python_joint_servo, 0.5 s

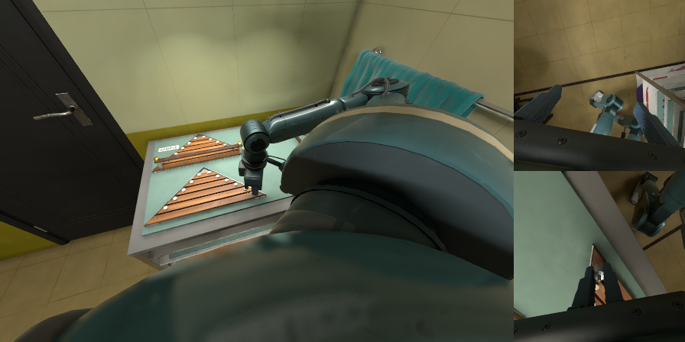R joints 39 83 -59 135 71 -81 19, 287 -312 51, 0 0 -100, -55 83 0, 14. L joints 98 97 -78 121 -81 107 -123, 302 435 237, 1 0 -100, 52 -85 0, 110. Torso joints 266. Base. Head -51 48. Camera 79 -61 504, 42 -52 -75, -78 -63 0
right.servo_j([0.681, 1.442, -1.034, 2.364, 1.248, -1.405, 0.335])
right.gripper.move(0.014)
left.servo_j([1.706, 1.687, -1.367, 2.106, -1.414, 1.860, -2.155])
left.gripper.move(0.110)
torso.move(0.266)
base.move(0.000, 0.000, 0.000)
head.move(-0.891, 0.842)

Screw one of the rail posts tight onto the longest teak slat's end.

right.servo_j([0.635, 1.438, -0.988, 2.362, 1.246, -1.409, 1.375])
right.gripper.move(0.000)
left.servo_j([1.706, 1.686, -1.367, 2.106, -1.414, 1.861, -2.154])
